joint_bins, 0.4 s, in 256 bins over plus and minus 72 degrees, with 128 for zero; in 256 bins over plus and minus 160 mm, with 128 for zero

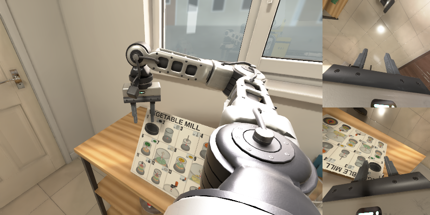R joints 91 90 -76 113 -84 104 -101, 334 -429 1094, 0 0 -100, 83 56 0, 45. L joints 93 63 -69 121 104 -109 91, 350 251 1138, 0 0 -100, -50 87 0, 49. Torso joints 476. Base. Head -62 29. Camera 83 -81 1375, 41 -77 -49, -88 -47 0

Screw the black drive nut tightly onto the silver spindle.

128 128 128 128 128 128 128 104 128 128 128 128 128 128 128 113 128 203 134 144 128 128
